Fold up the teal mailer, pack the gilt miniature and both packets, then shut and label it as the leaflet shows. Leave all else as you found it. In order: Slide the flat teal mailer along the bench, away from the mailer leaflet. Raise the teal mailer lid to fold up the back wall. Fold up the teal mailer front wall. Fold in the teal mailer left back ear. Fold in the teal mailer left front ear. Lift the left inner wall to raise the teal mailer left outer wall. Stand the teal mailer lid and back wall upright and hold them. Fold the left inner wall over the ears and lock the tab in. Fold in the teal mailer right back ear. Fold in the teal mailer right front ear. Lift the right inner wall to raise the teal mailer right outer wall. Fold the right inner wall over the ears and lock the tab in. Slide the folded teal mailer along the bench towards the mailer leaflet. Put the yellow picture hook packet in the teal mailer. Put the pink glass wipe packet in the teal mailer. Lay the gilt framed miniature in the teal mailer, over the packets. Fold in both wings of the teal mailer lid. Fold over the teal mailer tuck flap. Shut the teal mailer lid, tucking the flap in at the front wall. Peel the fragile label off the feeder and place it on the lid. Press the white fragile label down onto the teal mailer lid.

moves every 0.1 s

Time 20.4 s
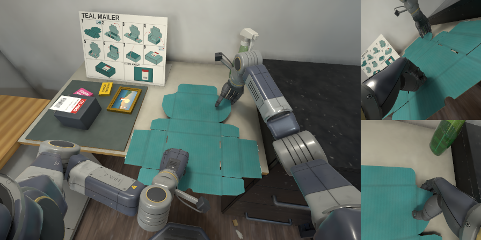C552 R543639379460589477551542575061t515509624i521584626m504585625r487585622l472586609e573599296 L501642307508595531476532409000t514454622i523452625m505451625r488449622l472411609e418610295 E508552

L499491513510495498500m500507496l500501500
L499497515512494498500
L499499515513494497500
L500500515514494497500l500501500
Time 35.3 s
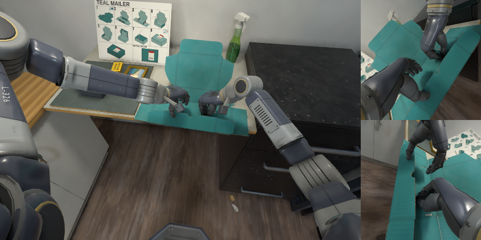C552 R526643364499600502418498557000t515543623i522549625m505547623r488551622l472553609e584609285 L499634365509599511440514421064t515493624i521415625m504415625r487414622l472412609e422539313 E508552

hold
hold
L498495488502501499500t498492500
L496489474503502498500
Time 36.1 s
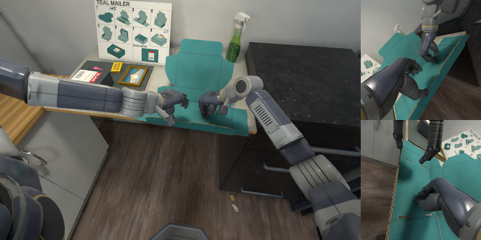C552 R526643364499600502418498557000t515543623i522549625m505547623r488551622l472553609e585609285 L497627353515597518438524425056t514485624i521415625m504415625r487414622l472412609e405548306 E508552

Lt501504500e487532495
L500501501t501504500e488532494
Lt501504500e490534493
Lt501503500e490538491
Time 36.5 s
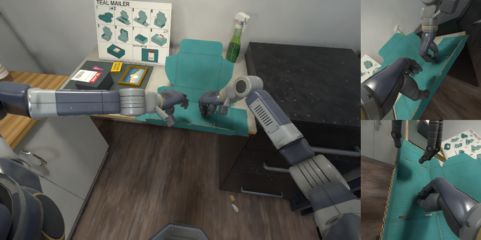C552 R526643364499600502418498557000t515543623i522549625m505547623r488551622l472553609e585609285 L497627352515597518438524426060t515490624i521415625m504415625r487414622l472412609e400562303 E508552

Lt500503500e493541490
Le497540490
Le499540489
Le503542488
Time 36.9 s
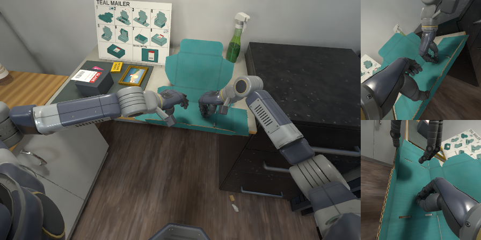C552 R526643364499600502418498557000t515543623i522549625m505547623r488551622l472553609e585609285 L497627352515597518438524426063t515493624i521415625m504415625r487414622l472412609e398580299 E508552

Le506542487
Le509542486
Le512541485
Le516539485
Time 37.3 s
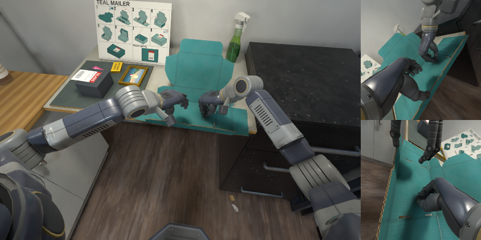C552 R526643364499600502418498557000t515543623i522549625m505547623r488551622l472553609e585609285 L497627352516597518438524426063t515493624i521415625m504415625r487414622l472412609e402598292 E508552

Lt499499500e519538485
Le522536485
L495495504500499499500t500497500i500502500m500501500r500506500l501506500e516524489
L483483513499498498500t500492500i500504500m500502500e501503498
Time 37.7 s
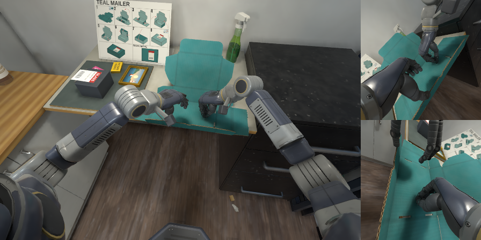C552 R526643364499600502418498557000t515543623i522549625m505547623r488551622l472553609e585609285 L496626353516597518438524425063t515492624i521415625m504415625r487415622l472414610e410612286 E508552

L473480523496496497500t500488500i500507500m500503500r500501500l500500499e491488505
L469488530491492495500t500499500i501500500m500501500e491485508
L467497534487489494500l500497500
L467500535486487494500t500506500i500496500
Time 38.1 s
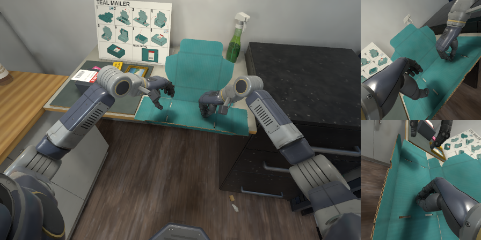C552 R526643364499600502418498557000t515543623i522549625m505547623r488551622l472553609e585609285 L483620365521597509448519416055t515487624i521418625m504417625r487417622l472414609e407607289 E508552

L468501535486487494500
L468502536486487493500
L473503538488488494500
L485503541491492496500e510480524
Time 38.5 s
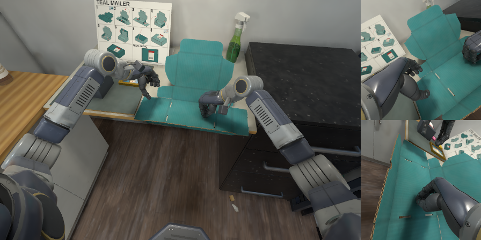C552 R526643364499600502418498557000t515543623i522549625m505547623r488551622l472553609e585609285 L470621380531595493467504406058t515490624i521417625m504416625r487417622l473414609e408601296 E508552

L497504544495495498500e516477528
L505505545
L508505536
L506502518
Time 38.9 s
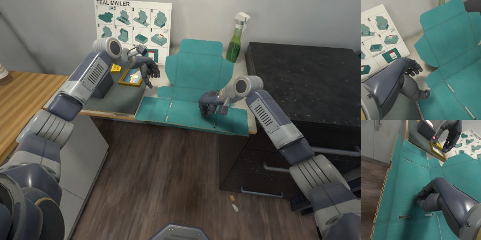C552 R526643364499600501418498557000t515543623i522549625m505547623r488551622l472553609e585609284 L470623397533594489471500404058t515490624i521416625m504416625r487416622l473414609e417592307 E508552

L502500505
hold
hold
hold
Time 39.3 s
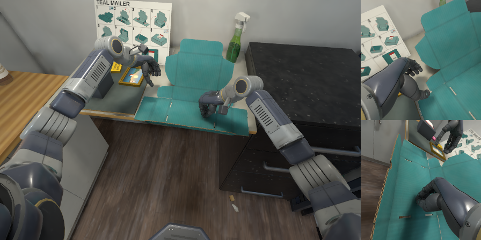C552 R526643364499600502418498557000t515543623i522549625m505547623r488551622l472553609e585609284 L471623399533594491471501404058t515490624i521416625m504416625r487416622l473414609e418592308 E508552

hold
L501501499
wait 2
L500501500
hold
L500501499499500501500
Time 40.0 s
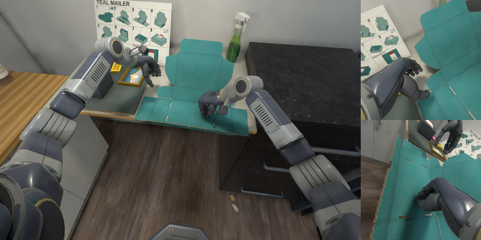C552 R526643364499600502418498557000t515543623i522549625m505547623r488551622l472553609e585609284 L471623398533594491471501404058t515490624i521416625m504416625r487416622l473414609e417592308 E508552

L496507495499497508500
L491514489498494516500
L489520486498493518500
L490524486498494517500
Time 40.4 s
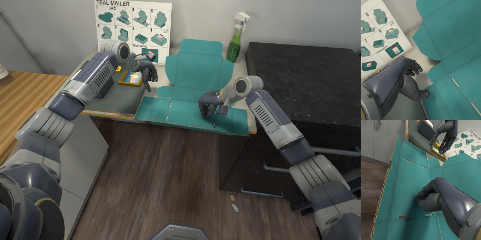C552 R526643364499600502418498557000t515543623i522549625m505547623r488551622l472553609e585609284 L467629394516598490478493403058t515490624i521416625m504416625r487416622l473414609e415592307 E508552

L493529487498496511500
L496531489499498505500e497510493
L498524493
L499514497
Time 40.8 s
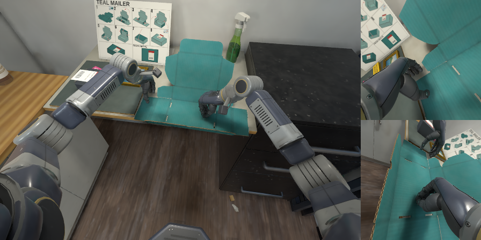C552 R526643364499600502418498557000t515543623i522549625m505547623r488551622l472553609e585609285 L464640389506599489483490402058t515490624i521416625m504416625r487416622l473414609e414596304 E508552

L500509498
L500507498
L499505493
L498504487
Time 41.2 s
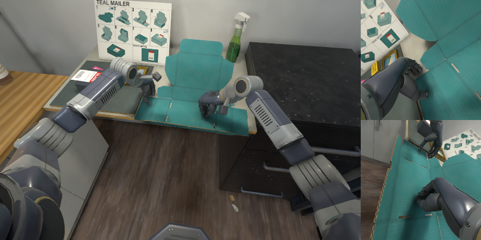C552 R526643364499600502418498557000t515543623i522549625m505547623r488551622l472553609e585609285 L464643388506599490483491402059t515490624i521416625m504415625r487416622l473414609e413598302 E508552

L498504484
L497504484m501502501
L498504489
L500505494m501506500
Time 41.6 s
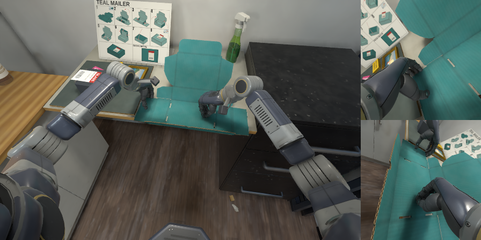C552 R526643364499600501418498557000t515543623i522549625m505547623r488551622l472553609e585609285 L463643383506599491483492402061t515490624i521415625m504412625r487416622l473414609e411600299 E508552

Li500502500m500507500
Li500503500m500508500
L501504498m500509500
L501496505498502498500i500504500m501510500
L501487514498504494500
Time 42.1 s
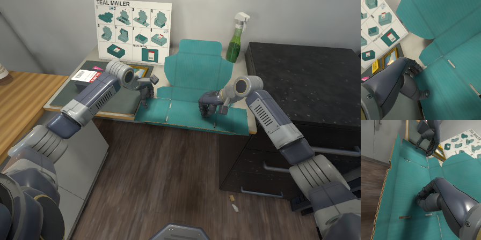C552 R526643364499600501418498557000t515543623i522549625m505547623r488551622l472553609e585609285 L463641385508599489481491402057t515490624i521418625m504419626r487416622l473414609e411600299 E508552

L500485524500506488500i500501500m501507500
L499491530501507484500i500499500m500499500
L505496529502507484500m499496500
L515497523502506486500m499495500
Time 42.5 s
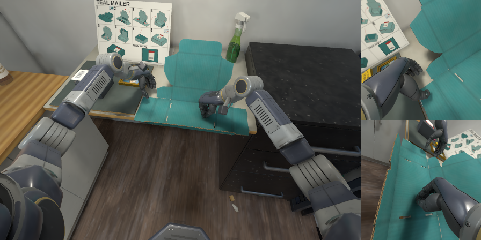C552 R526643364499600501418498557000t515543623i522549625m505547623r488551622l472553609e585609285 L465637396528595489470498405057t515490624i521418625m504419625r487416622l473414609e416598304 E508552

L525498511501504492500i500499500e514496510
L529499500
L521500486500499500500
L509501474500497500500
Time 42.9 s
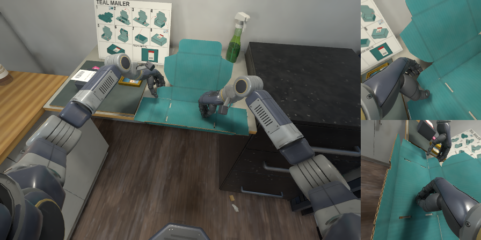C552 R526643364499600501418498557000t515543623i522549625m505547623r488551622l472553609e584609284 L475637394532594489469500405058t515490624i521417625m504417625r487416622l473414609e419598305 E508552

L502501469501497499500
L503501470501497499500
L511502473502494499500
L520503477505491499500e496518481
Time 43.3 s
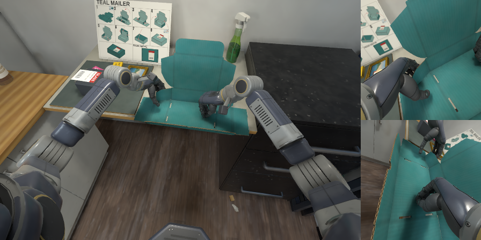C552 R526643364499600501418498557000t515543623i522549625m505547623r488551622l472553609e585609285 L478637382534594496477504403059t515490624i520415625m504417625r487416622l473414609e413606296 E508552

L527503484508492499500i501503501e503517486
L531504490509494498500e510516490
L534504495509497498500
L534503497508500498500i502502500
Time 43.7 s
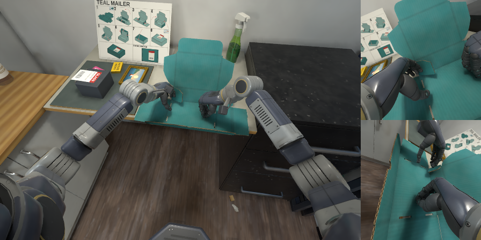C552 R526643364499600501418498557000t515543623i522549625m505547623r488551622l472553609e585609285 L491638379536592511485518403057t515490624i521418626m504417625r487416622l473414609e416613291 E508552

L522502499505500499500
L508501500502500500500i501499499
hold
Li500498500
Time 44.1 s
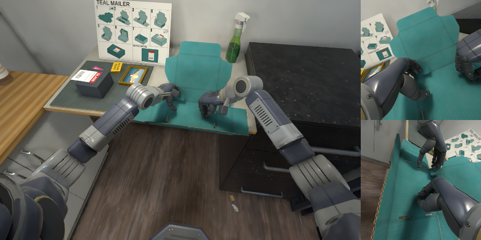C552 R526643364499600501418498557000t515543623i522549625m505547623r488551622l472553609e585609285 L495638379537592514485521403057t515490624i522419625m504417625r487416622l473414609e419615290 E508552

Li500498500
Li499498500
L500501501i499498500
hold
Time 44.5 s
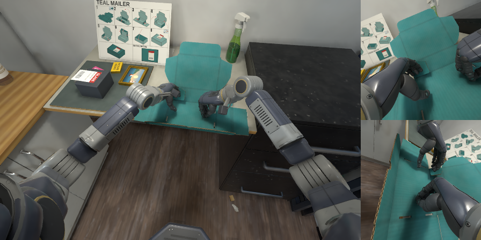C552 R526643364499600502418498557000t515543623i522549625m505547623r488551622l472553609e585609285 L494638379537592514485521403058t515490624i521417625m504417625r487416622l473414609e419615290 E508552

L500501501i500498500
hold
L500500501
hold
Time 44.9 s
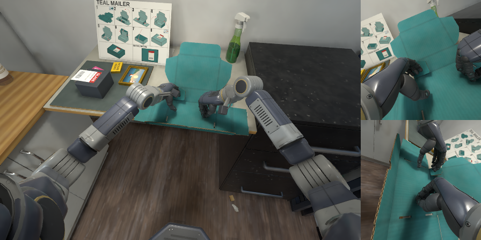C552 R526643364499600501418498557000t515543623i522549625m505547623r488551622l472553609e585609285 L494638379537592514485521403059t515490624i521416625m504417625r487416622l473414609e419615290 E508552

L494497496498500500500
L481490487493500501500
L470484480489500502500
L467482478488500502500i500501500e478488497
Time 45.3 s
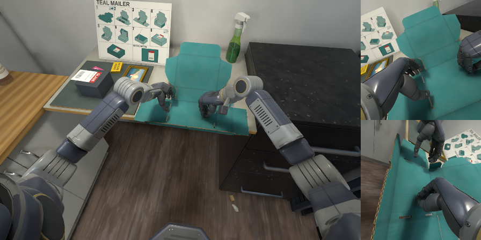C552 R526643364499600501418498557000t515543623i522549625m505547623r488551622l472553609e585609285 L485633372535593504485510402059t515490624i521415625m504417625r487416622l473414609e414614289 E508552

L466482478487500502500
L466484479487500502500
L469489476489501502500
L476497468
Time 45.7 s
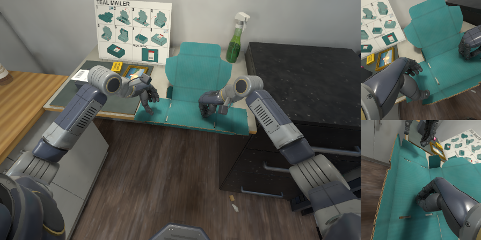C552 R526643364499600501418498557000t515543623i522549625m505547623r488551622l472553609e585609285 L471627361533594489485494401058t515490624i521416625m504417625r487416622l473414609e406609286 E508552

L485510468500500500500e492515467
L496527477505500499500e502524461
L504529493506500499500
L509516512
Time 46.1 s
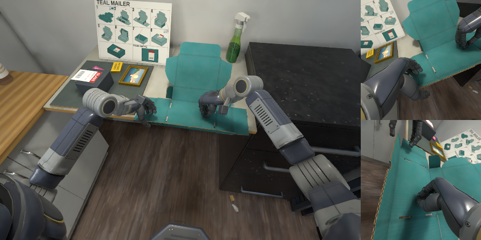C552 R526643365499600502418498557000t515543623i522549625m505547623r488551622l472553609e585609285 L470637354534594495485500401058t515490624i521416625m504417625r487416622l473414609e406618272 E508552

L510505524
L512501527
L516500523t500499500
L522499517
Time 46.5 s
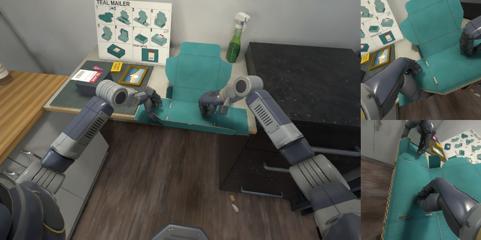C552 R526643364499600501418498557000t515543623i522549625m505547623r488551622l472553609e585609285 L475637364534594494485500401060t514491624i521416625m504417625r487416622l473414609e409615281 E508552

L527500510499500500500t501498500
L530501502497500501500t502497500e511493519
L530502495496500501500e511494517
L529503491495500501500e512496515
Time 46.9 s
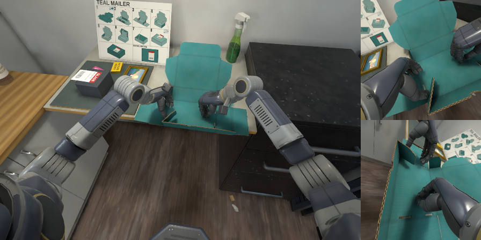C552 R526643364499600501418498557000t515543623i522549625m505547623r488551622l472553609e585609285 L489638365533594490484495401057t513489624i521416625m504417625r487416622l473414609e414612290 E508552

L524502492495499501500t503499500e511497512
L512501496e506498506
Lt502501500
hold
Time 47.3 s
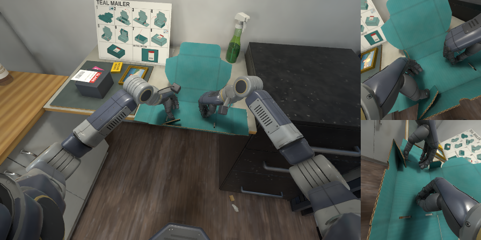C552 R526643364499600501418498557000t515543623i522549625m505547623r488551622l472553609e585609285 L493638363532594487485491401056t516488624i521416625m504417625r487416622l473414609e417611293 E508552

Lt501502501
L496500501501500499500t501502501
L479498506505500499500t500503501
L463497509508501499500
